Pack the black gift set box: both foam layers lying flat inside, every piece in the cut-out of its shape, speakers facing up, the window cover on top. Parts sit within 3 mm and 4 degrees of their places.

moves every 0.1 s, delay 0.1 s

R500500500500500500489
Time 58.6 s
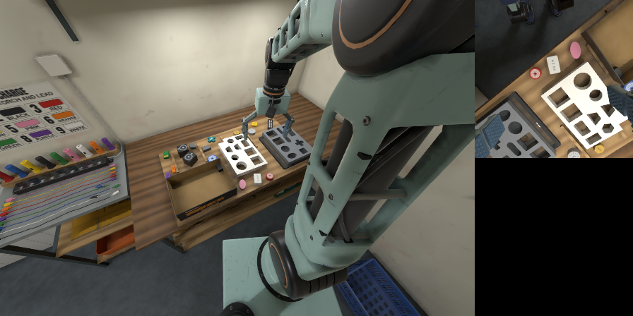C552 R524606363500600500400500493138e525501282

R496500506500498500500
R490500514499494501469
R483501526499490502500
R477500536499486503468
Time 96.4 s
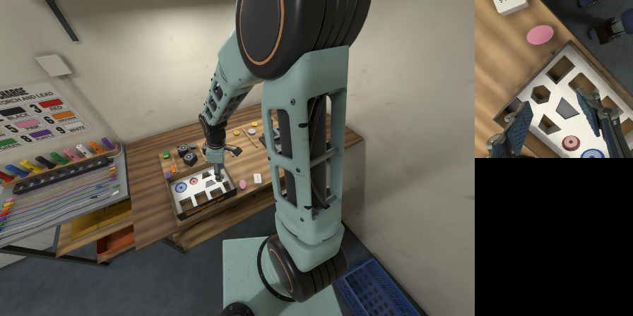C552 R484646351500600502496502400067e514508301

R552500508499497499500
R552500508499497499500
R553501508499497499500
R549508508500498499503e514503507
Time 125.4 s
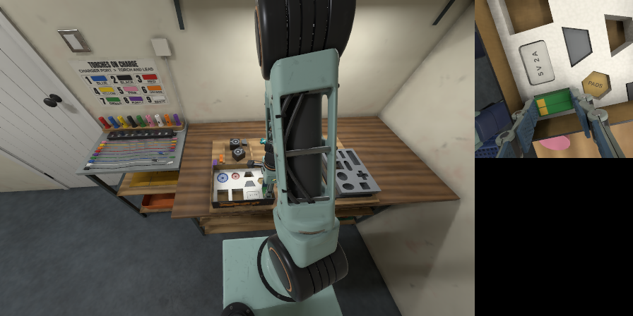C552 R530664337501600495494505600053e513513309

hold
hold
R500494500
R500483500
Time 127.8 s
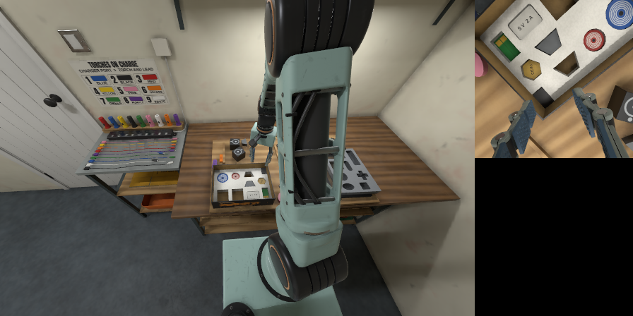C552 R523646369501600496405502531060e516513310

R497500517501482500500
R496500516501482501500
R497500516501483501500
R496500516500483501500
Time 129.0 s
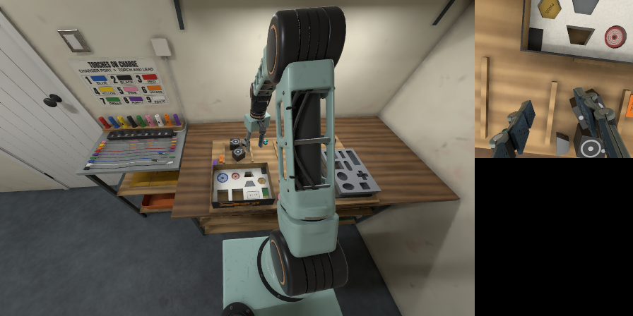C552 R518646391501600498413500450063e521522322

R497500517500483501500
R496500516500483501500
R497500516501482500500
R497500516501482500500
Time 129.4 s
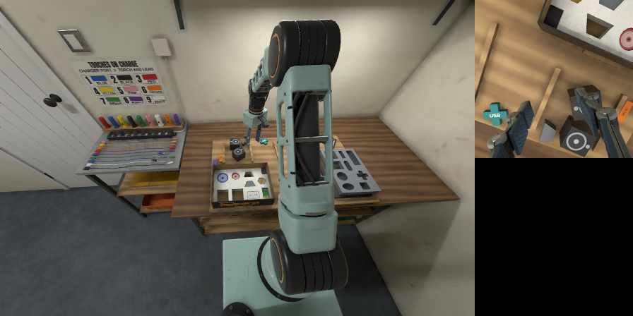C552 R517646398501600498430499429064e522526327

R496500517501482500500
R497500517501482500500
R496500516501482501503
R496500516500482501503
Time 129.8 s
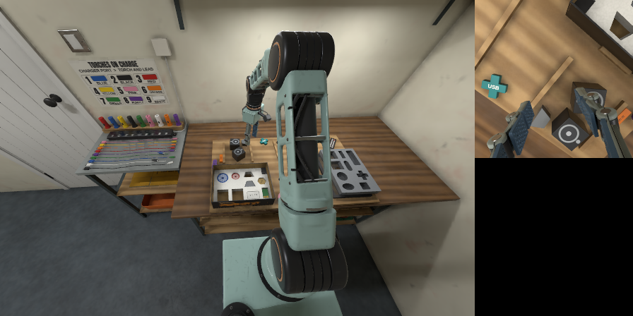C552 R515646405501600499452500412064e524530331

R496500517500483500503e499512510
R497501517501483500500
R496501516501482500500
R497500517501482500500
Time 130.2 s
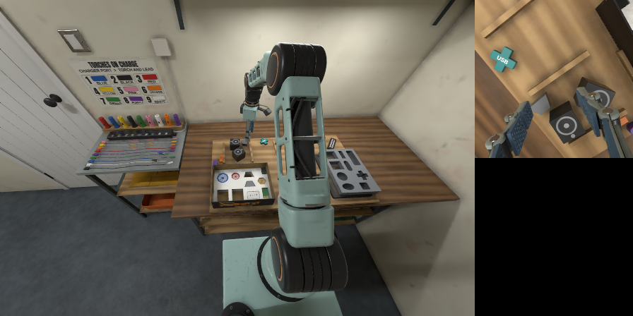C552 R514646413501600499478499402067e524536335

R496501517501482500500
R496504517500483500500
R496511516500483500500
R497521516501483500500
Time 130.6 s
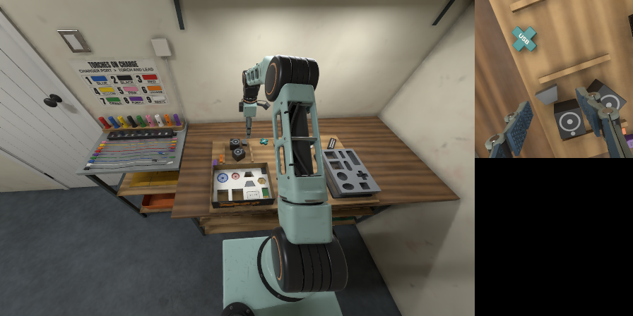C552 R512648420501600499505499400067e525544341

R497528512501488501500
R499530506501495500500
R500526501501499500500
R500517500
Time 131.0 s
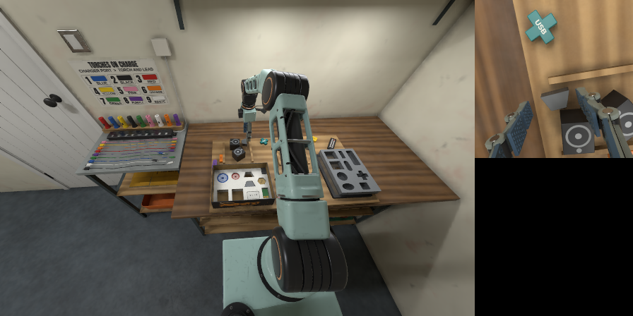C552 R512660423501600500516500401067e525553345

R501509500
R500503500
hold
hold
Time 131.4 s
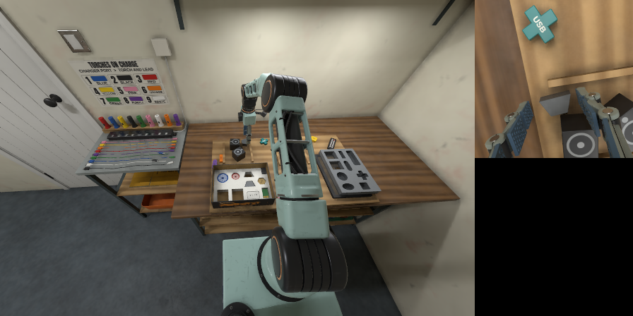C552 R512663423501600500516500401067e525554345

hold
R500507499
R500514499
R500515499
R500511500
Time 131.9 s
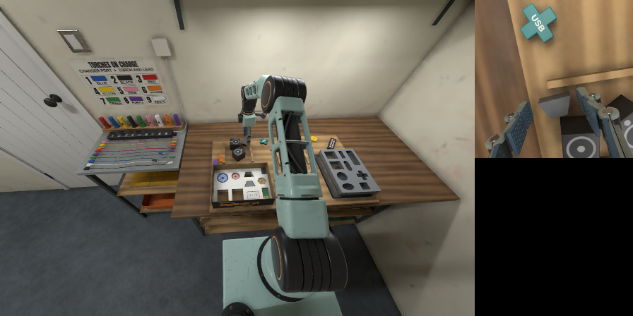C552 R512667423501600500516500401067e525556346

hold
hold
R501500500500500500476
hold
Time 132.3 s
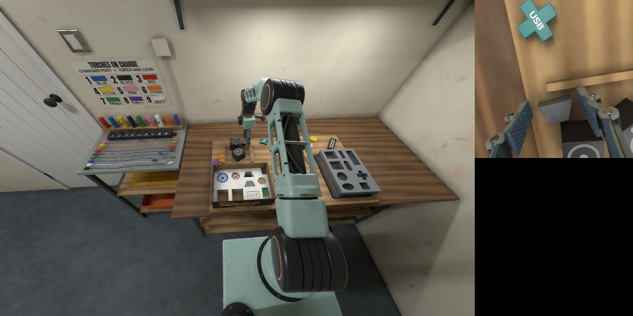C552 R512669423501600500516500401067e525557347

hold
hold
hold
hold
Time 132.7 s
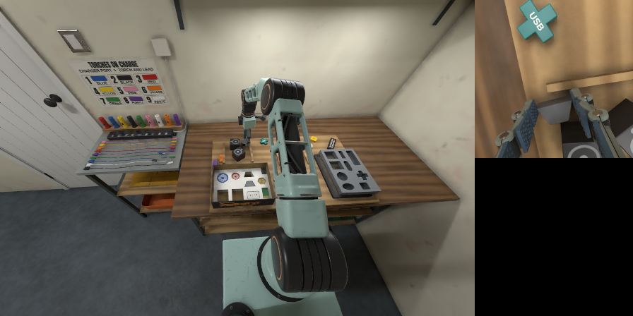C552 R512669423501600500516500401051e525557347

hold
R500500500500500500504
hold
hold
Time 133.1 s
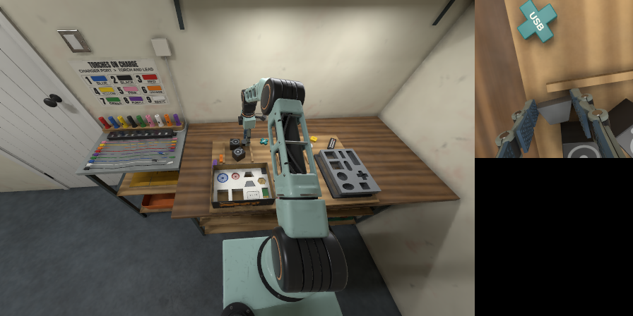C552 R512669423501600500516500401051e525557347

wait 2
R500489500
R500475500
R500460500
R500453498500501500500
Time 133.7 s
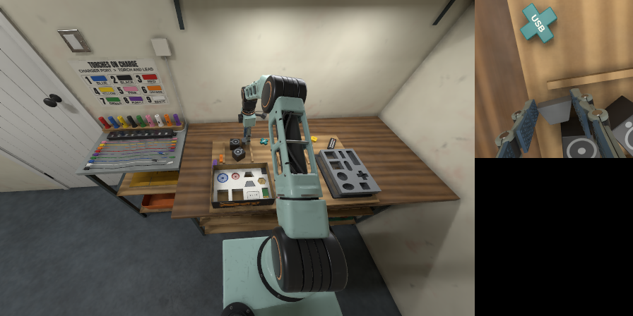C552 R512661423501600500516500401051e525551344

R500455492500506500500
R499464484499512500500
R499478478499516500500
R500491476499517500500
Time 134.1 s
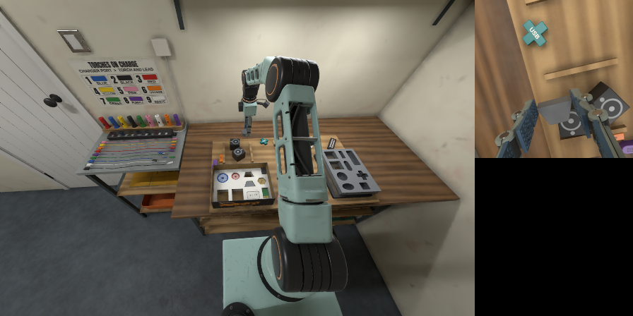C552 R512643418501600501503501400051e525538337

R501498476499518500500
R501499476499518500500
R500500476500517500500
R499500475500518500500
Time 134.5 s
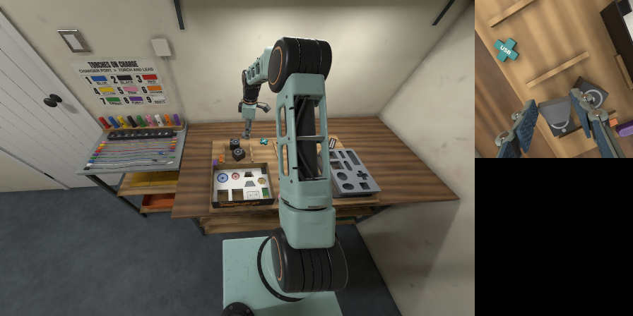C552 R512642407501600500476501403051e524529330

R500500475499518500500
R500500476499518500500
R501500476499518500500
R500500475500518500500
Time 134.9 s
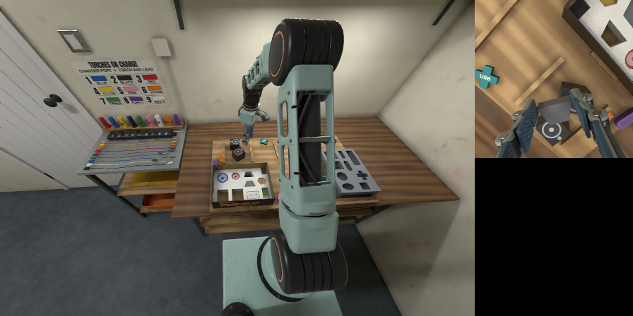C552 R512642396501600500450501413051e522522323

R501500475500518500500
R500499475499517500500
R500500476499518500500
R500500476499518500500
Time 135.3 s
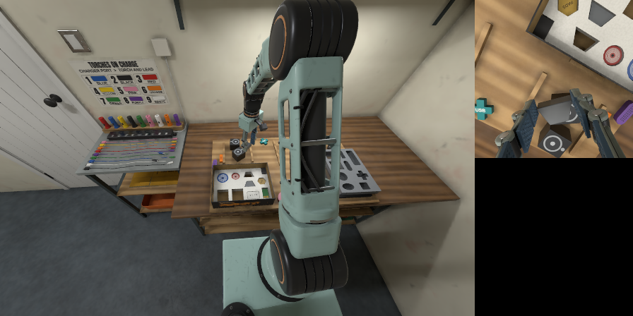C552 R512642386501600500429501430051e520517316

R500500475500518500500
R500500476500517500500
R501500476499518500500
R500500476499518500500
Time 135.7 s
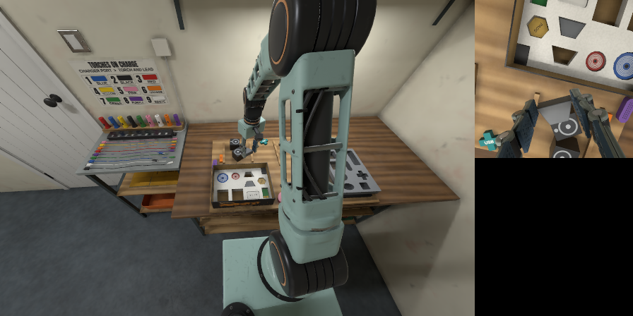C552 R512642375501600501412501452051e519512309

R500500476499517500500
R500501475499517500500
R501506476500518500500
R500513478500517500500
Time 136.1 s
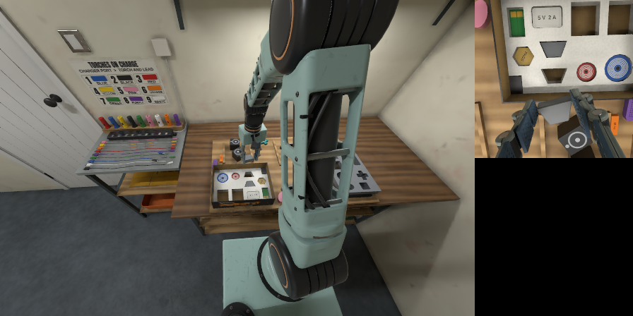C552 R512643364500600500402500478051e517509303

R500525484499511500500
R500535491499506500500
R500531497500503500500
R500521499
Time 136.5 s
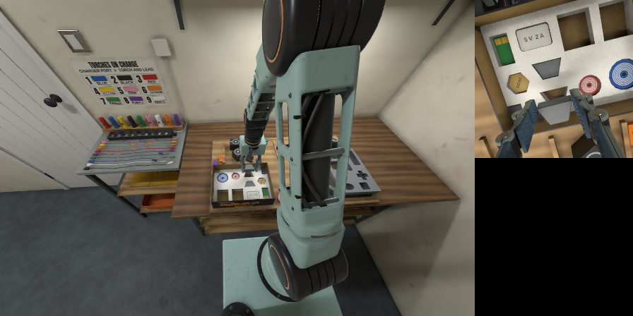C552 R512655358500600499400500493051e515513309

R500512500
R500507500
R500503500
hold
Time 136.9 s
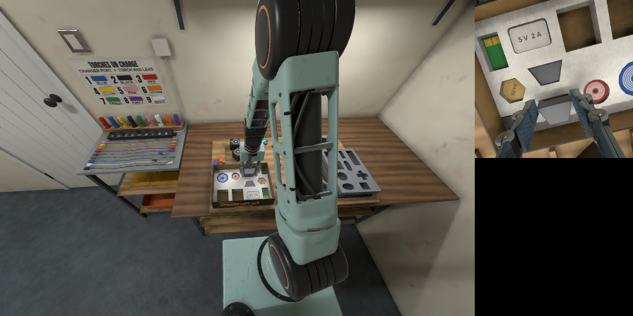C552 R512660358500600500400500494051e515515312

hold
hold
R500500500502500500500
R500500499505501500500
R500500498506501500500
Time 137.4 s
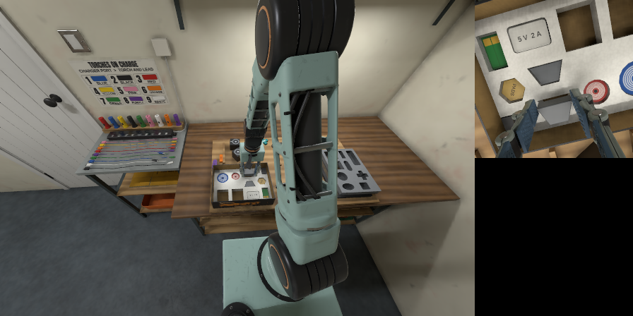C552 R512660358500600502400500494051e515514311

R500501498505500500500
R501501499505500500500
R500501499505501500500
R500501499
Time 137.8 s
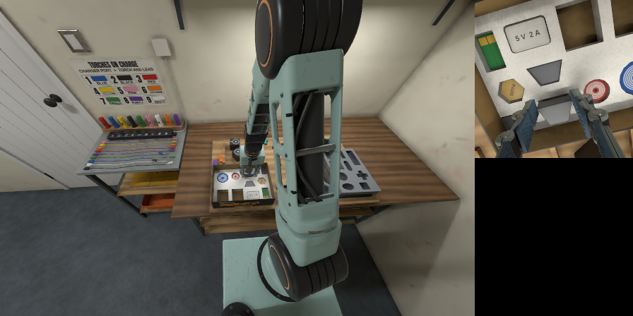C552 R512661357500599510400501495051e514513309

R500502500
R500503500
R500504500
R500505500
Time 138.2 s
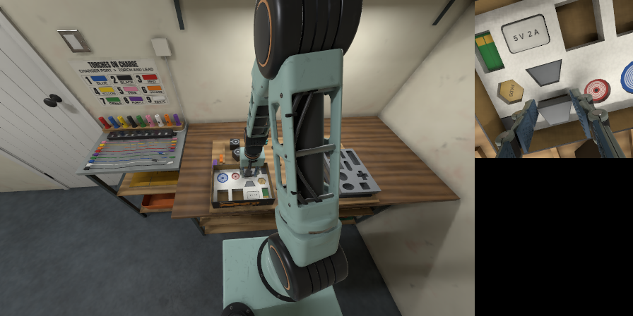C552 R512662357500599512400501495051e514513310

R500505500
R500505500
R500504500
hold
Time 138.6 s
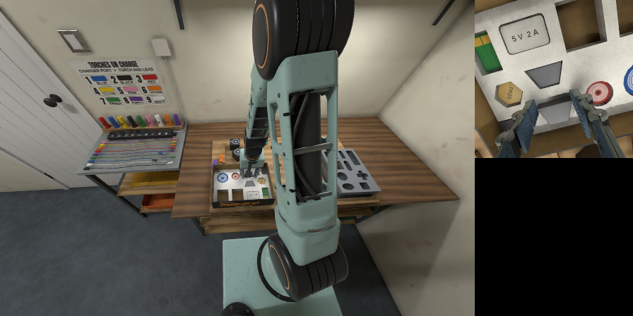C552 R512664357500599512400501495051e514515312

R500501500
hold
hold
R500500500500500500510
R500500500500500500509
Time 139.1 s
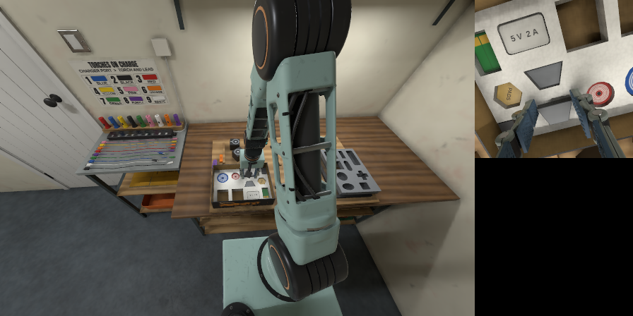C552 R512664357500599512400501495051e514515312

hold
hold
R500498500
R500488499
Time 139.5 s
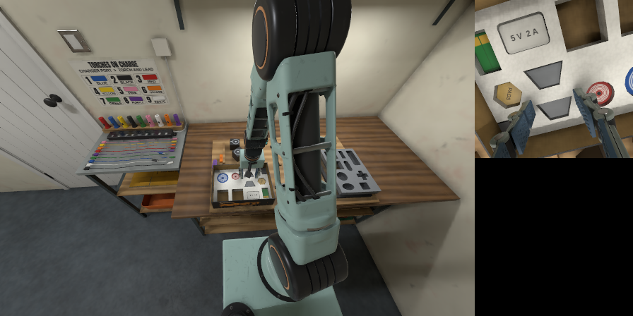C552 R512664357500599512400501495060e514515312

R501476500
R507463501
R516458502500500500495
R532470504499500500500
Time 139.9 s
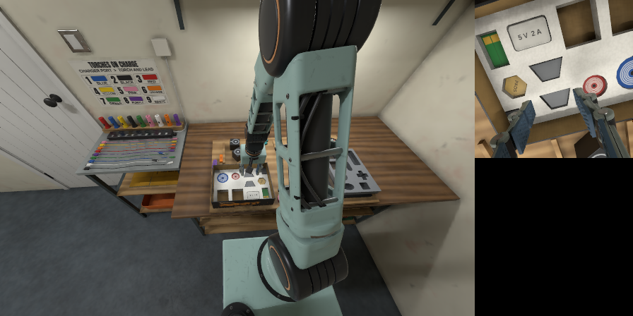C552 R514652357500599512400501495060e518507299

R546487506498500500493
R553497507
R555499507498500500497
R555500507
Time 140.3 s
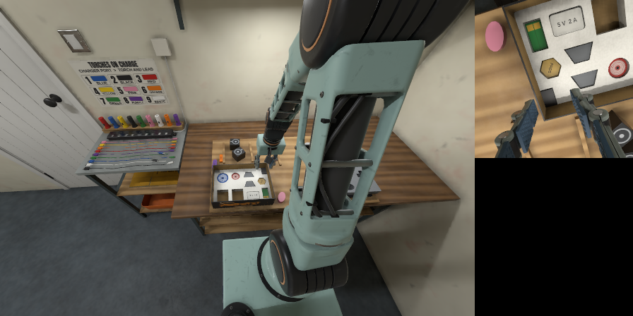C552 R534646360500599510400500495050e528507300

R554501507498500499496e517506512
R554501507e517507513
R554501507499500499497e520508513
R554500506499500500500
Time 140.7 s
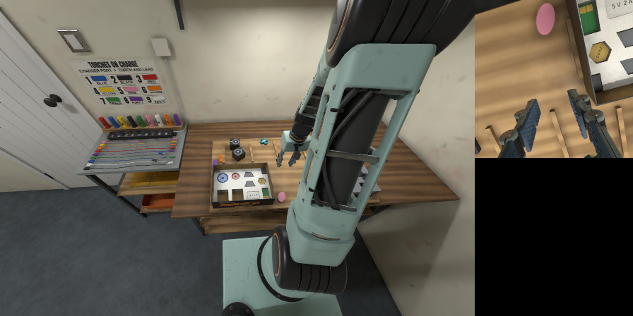C552 R559646362500600507400500495043e537510305

R554500506499500499497
R555500507499500499500
R554500507498500499497
R555500507
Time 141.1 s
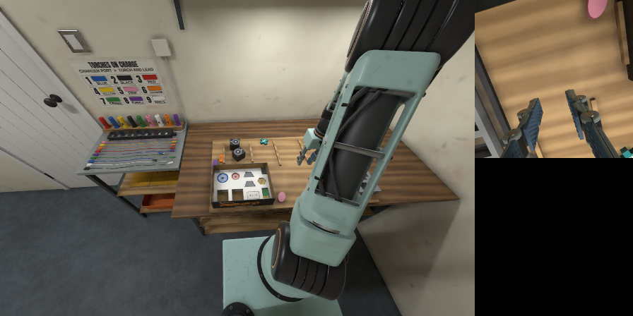C552 R583646365500600505400500495036e548515311

R554501507499500499497
R553500507
R554500507499500499496
R554500506
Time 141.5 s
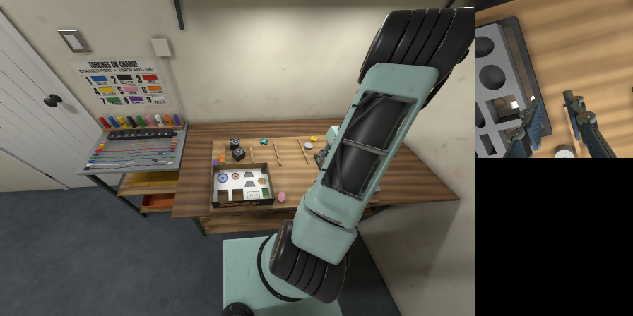C552 R607646368500600503400500495030e560524316

R553502506499500500497
R553505507499500500500
R549511507499500499500
R534520504
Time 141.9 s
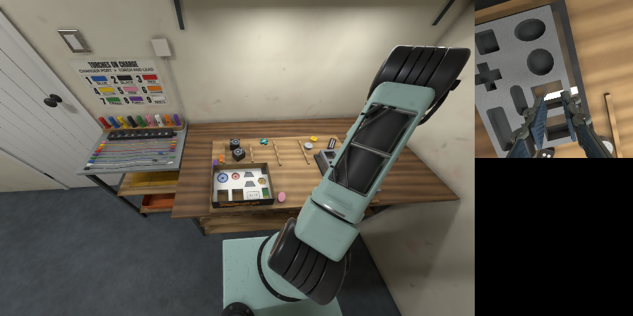C552 R630647370499600500400499494024e574537321

R516527502
R504522501
R501513501
R500506500
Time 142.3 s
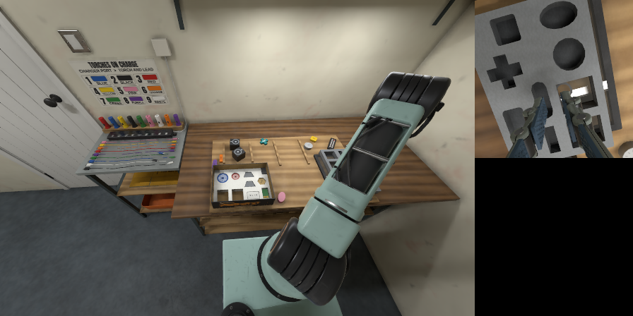C552 R637657371500600500400500494024e578544323

hold
hold
hold
R500506500
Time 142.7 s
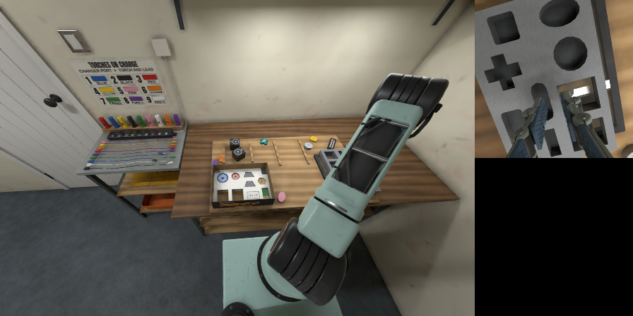C552 R637658371500600500400500494024e578544323

R500513499
R500517499
R500515500
R500512500
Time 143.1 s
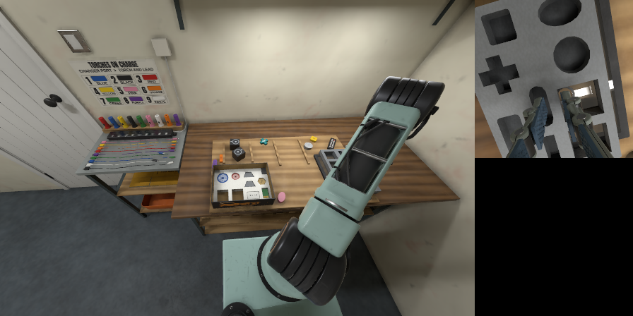C552 R637664371500600500400500495024e579547324

R500508500
R500504500
hold
hold
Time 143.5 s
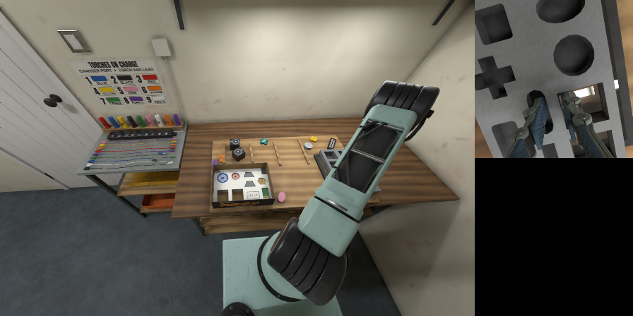C552 R637667371500600500400500495024e580548324

R500500500499500500484
hold
hold
R500500500
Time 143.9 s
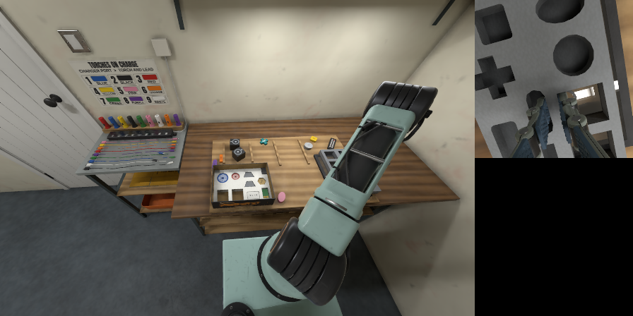C552 R637667371500600499400500494015e579549325

hold
hold
hold
R500500500500501500504
hold
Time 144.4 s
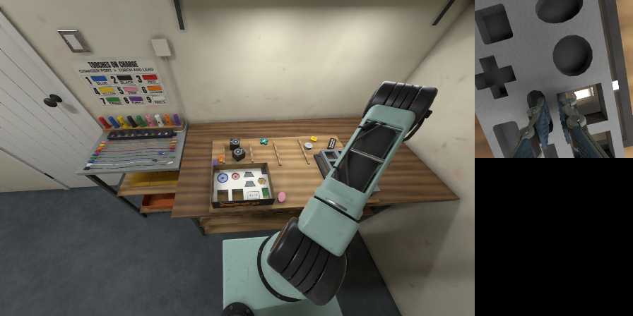C552 R637667371500600499400500495014e579549325

hold
hold
hold
R500489500
R500475500
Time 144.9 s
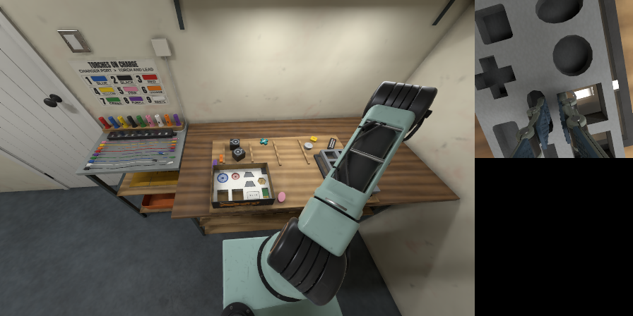C552 R637665371500600499400500495014e579548324

R499461500500499500500
R496456499500498501500
R479466495500493501500e481472491
R461482492500488501500
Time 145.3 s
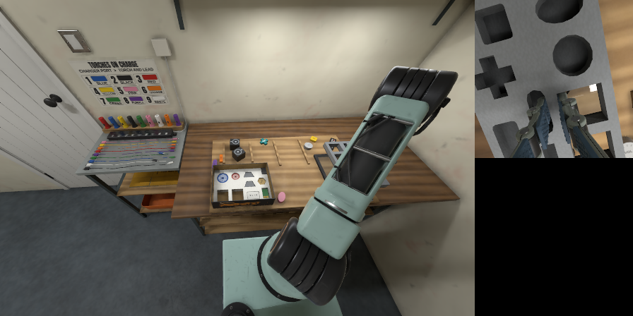C552 R633648370500600500400500490014e573537320

R451492491500484500500
R449497489499483500500
R449500488499483500500
R447501490499483501500
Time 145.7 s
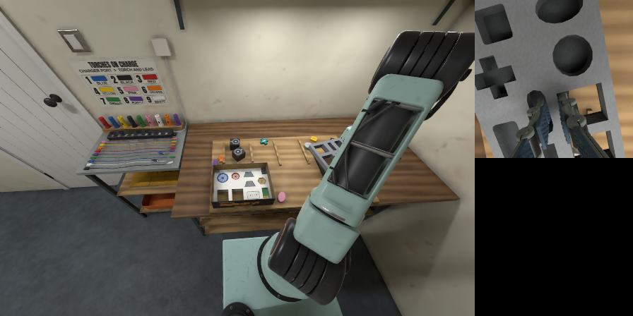C552 R611646366501600500406501466014e562523314

R447500489499483501500
R449500489500483500500
R449500489500483500500
R448499490499483501500
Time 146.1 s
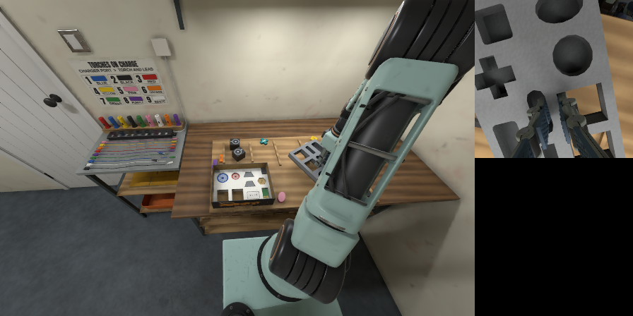C552 R588646361501600501418501443014e552515308

R448500490499483501500
R449500489500482500500
R449500489500483500500
R449499489499483501500
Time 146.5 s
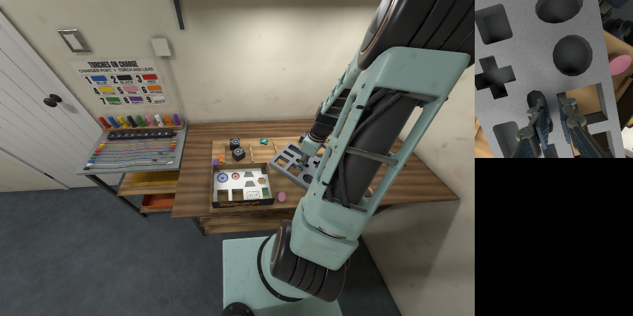C552 R565646357501600501436501423014e543510303

R448500489499483501500
R449500489500483501500
R449500489500483500500
R449500489499483500500
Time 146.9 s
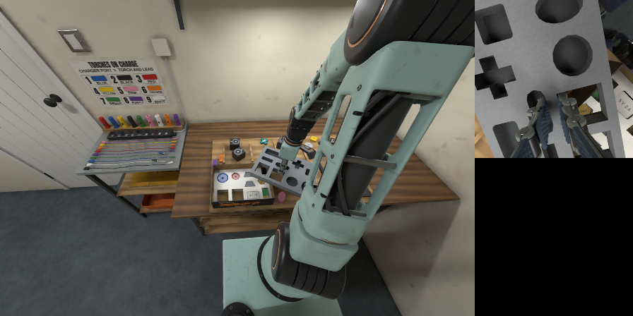C552 R542646352501600501459501409014e535506298

R448500489499483501500
R449500490500483501500
R449500489500483501500
R450500489500483501500
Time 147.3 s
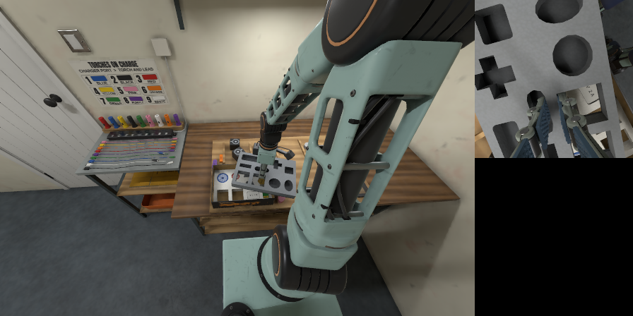C552 R519646348501600500484501401014e528505296

R452500490500484500500
R458501491500487500500
R471505494499491501500
R484509497499494501500
